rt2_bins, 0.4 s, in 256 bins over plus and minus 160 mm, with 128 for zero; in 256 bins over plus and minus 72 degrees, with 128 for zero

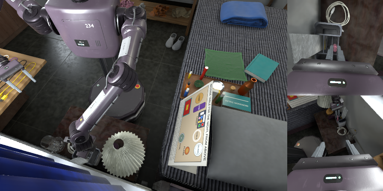R 307 -325 355, 40 58 -71, 82 -57 0, 70. L 554 -30 105, -6 -22 -97, -96 27 0, 11. Base. Camera 717 295 973, -51 -3 -86, -4 100 -1

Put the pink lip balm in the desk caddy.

0 128 128 128 128 128 128 94 128 128 108 128 128 128 197 128 128 128
